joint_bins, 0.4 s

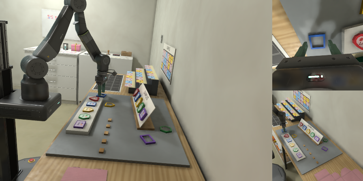R joints -41 40 105 0 35 -129, 409 215 40, 0 0 -100, -17 -99 0, 69. Torso joints 442. Base. Camera 597 -1148 487, 3 96 -29, 99 0 10

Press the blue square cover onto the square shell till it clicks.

128 133 128 128 123 128 159 128 128 128 128
